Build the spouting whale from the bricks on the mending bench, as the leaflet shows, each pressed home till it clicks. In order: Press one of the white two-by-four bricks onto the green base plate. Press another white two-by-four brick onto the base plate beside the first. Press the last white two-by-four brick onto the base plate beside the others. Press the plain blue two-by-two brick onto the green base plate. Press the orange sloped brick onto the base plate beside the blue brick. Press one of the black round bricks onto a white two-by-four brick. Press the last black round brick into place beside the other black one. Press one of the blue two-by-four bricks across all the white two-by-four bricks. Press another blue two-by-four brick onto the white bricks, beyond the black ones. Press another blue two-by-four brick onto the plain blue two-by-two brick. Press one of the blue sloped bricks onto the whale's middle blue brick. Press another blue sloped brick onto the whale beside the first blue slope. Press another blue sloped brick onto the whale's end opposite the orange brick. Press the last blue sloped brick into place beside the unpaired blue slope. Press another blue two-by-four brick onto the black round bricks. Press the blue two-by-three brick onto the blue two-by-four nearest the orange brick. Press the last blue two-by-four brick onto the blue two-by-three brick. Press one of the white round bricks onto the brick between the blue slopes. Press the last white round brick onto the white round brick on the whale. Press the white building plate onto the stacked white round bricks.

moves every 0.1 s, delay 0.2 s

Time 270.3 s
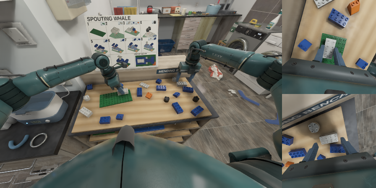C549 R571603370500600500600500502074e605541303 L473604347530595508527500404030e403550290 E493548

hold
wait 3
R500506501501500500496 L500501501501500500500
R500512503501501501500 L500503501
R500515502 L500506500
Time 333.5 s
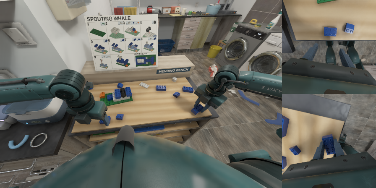C549 R576605318499600499554500416030e631540268 L456595291500600500600500490070e383539274 E493548

R438482511500504500500
R434485512500504500500
R434488512500504501500
R433490512500504501500
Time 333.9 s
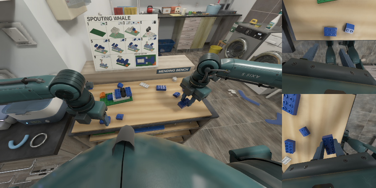C549 R552597322500600499549499413030e619538289 L456595291500600500600500490070e384539274 E493548

R433491512501505501500e447495545
R433493512501505500500e443494540
R434494511500505500500e440496534
R433495511500504501500e440496527
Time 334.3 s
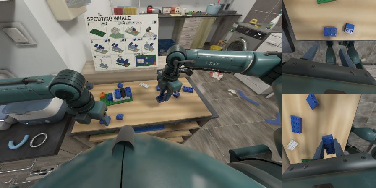C549 R524594327500600500543500410030e597536309 L456595291500600501600500490070e384539274 E493548

R433496512501504501500e438496521
R434496512501504501500e437498515
R434497512500504501500e434501510
R432499512500504501500 Le501502500
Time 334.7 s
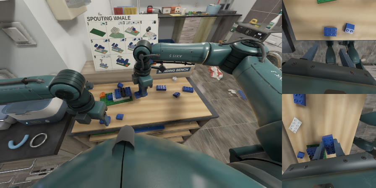C549 R496591331500600499537499407030e570534318 L456595291500600501600500490070e384539274 E493548

R437501512501504501500
R445503510501504500500
R455503509501504500500
R463505508500503501500
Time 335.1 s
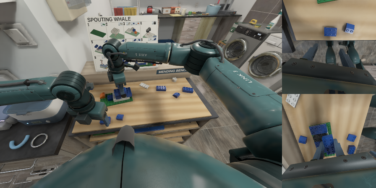C549 R470592336500600499531499405030e543536317 L456596291500600500600500490070e384541273 E493548

R473507507500502501500
R482508505
R490509503501501500500
R496509502
